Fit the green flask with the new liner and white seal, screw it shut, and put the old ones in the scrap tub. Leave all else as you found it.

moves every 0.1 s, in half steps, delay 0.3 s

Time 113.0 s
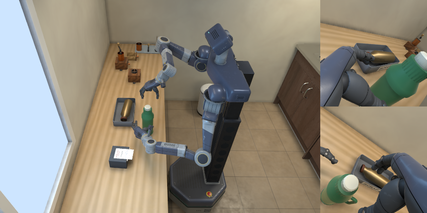C543 R495757557500600500400500503081t514499624i523595625m506595625r490540565l478540558e513705631 L485796526526534590596500472096t515510624i524396625m507396625r490460564l478460558e572780454

R519470537500464500500t501501500 L491452460e487474480
R510484522500480500500 L494474476e491486489
R504494509 L498490491e495494496
R501498502500498500500
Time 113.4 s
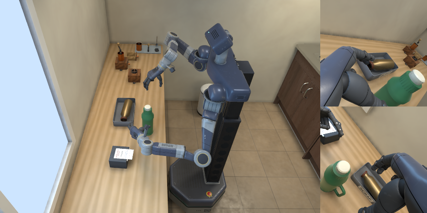C543 R500747569499600500408499462081t514499624i523594625m506595625r490540566l479539559e529708656 L481781513527535590596500471096t515510624i524396625m507396625r490460566l479461559e568772446

L502500501
hold
hold
hold
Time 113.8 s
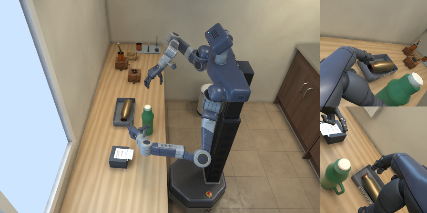C543 R501746571500600500410499456080t515500624i523594625m506595625r490540566l478539560e533710660 L480779511527534590596500471096t515510624i524396625m507396625r490460566l478461560e567770444

hold
R504500501
hold
R502500501
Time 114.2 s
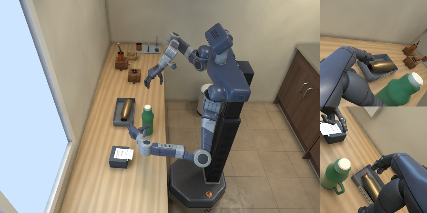C543 R501746571500600500410499456080t515500624i523594625m506595625r490540566l478539560e533710660 L480779511527534590596500471096t515510624i524396625m507396625r490460566l478461560e567770444

hold
hold
hold
hold
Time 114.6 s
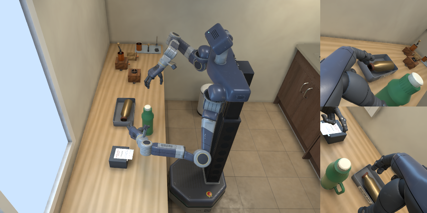C543 R501746571500600500410499456080t515500624i523594625m506595625r490540566l478539560e533710660 L480779511527534590596500471096t515510624i524396625m507396625r490460566l478461560e567770444

done
